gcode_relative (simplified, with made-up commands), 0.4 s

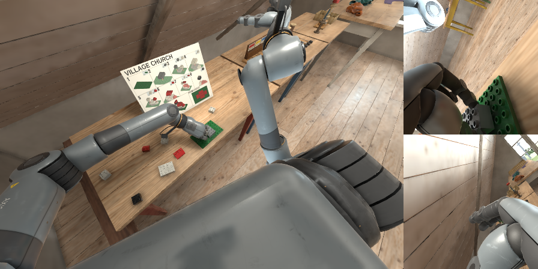R 511 -403 460, 99 11 -6, 11 -98 14, 96, tips 17 -13 122, 29 106 123, 6 107 125, -18 107 121. L 436 -194 33, 16 -51 -84, 84 52 -15, 16, tips 17 -20 124, 25 -61 125, 6 -45 64, -14 -43 57. Camera 113 -30 603, 49 -23 -84, -43 -90 0

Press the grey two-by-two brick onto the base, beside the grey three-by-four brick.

T2 G91 G1 X-0.8 Y0.6 Z-3.5 A0.1 B-0.9 C-0.3 S0.8
T2 M100 (thumb) 1.0 -8.8 -6.1
T2 M100 (index) -1.0 9.2 -7.7
